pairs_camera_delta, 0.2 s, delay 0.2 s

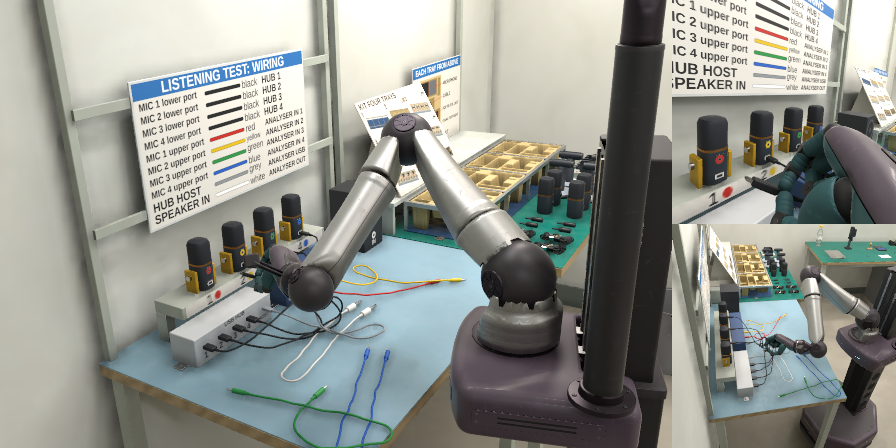R -156 108 1334, -56 46 69, 12 -78 62, 0, tips 16 38 107, 19 51 108, 6 45 64, -11 43 56, -22 42 52. Base. Camera 729, -4 -93 -35

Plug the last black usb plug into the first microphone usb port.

position x=+6 y=+14 z=+13 rotation rx=+9.7 ry=+24.3 rz=-1.5 thumb thumb_x=+3 thumb_y=+16 thumb_z=-10 index index_x=+4 index_y=-14 index_z=-10 middle middle_x=+0 middle_y=+0 middle_z=+0 ring ring_x=+0 ring_y=+0 ring_z=-1 little little_x=+0 little_y=+0 little_z=+0 | base forward=+0 left=+0 turn_left=+0.0
